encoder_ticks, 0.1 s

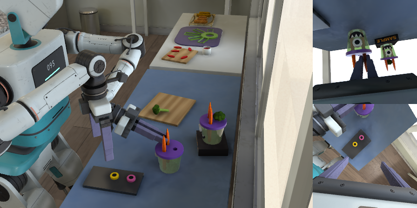R joints 107 48 -84 110 -74 104 -155, 407 -209 219, 1 -1 -100, 63 -78 1, 116. L joints 90 8 -113 111 20 -93 -65, 544 -8 110, 91 0 -42, 0 100 0, 12. Torso joints 314. Base. Camera 779 -937 841, -23 82 -52, 97 25 -3
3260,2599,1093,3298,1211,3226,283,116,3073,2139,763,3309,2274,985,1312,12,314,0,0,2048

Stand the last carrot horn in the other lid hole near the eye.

3260,2599,1093,3297,1211,3226,283,116,3072,2139,763,3308,2274,986,1312,26,313,0,0,2048
